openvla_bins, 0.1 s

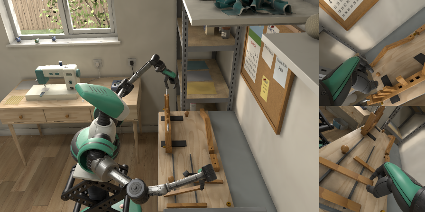R 216 409 1407, 3 85 52, 4 -52 85, 7, tips 15 32 124, 15 62 125, 7 45 63, -10 42 56, -22 41 51. L 80 -130 1886, 2 85 52, -100 2 2, 16, tips 15 -25 125, 16 -69 125, 6 -43 74, -10 -40 66, -21 -39 60. Base. Camera 1185, -3 -85 -52

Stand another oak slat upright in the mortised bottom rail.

120 115 121 128 128 128 0 128 128 128 128 128 128 128 128 128 128 128 128 128 128 128 128 128 128 128 128 128 42 128 128 128 128 128 128 128 128 128 128 128 128 128 128 128 128 128 128
